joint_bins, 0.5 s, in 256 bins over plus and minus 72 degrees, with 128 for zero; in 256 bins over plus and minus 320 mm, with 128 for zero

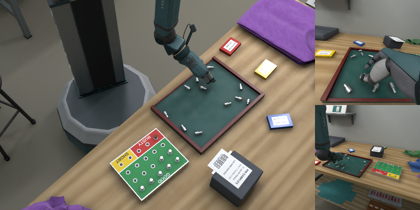R joints -35 79 105 -57 45, 474 332 40, 7 56 -82, 100 1 9, 11, tips 16 28 124, 15 66 125, 6 43 74. Torso joints 840. Camera 1164 -145 1133, -50 19 -84, 38 93 -1

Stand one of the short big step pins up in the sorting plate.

123 124 130 127 46 30 128 128 128 128 128 128 128 128 127 128
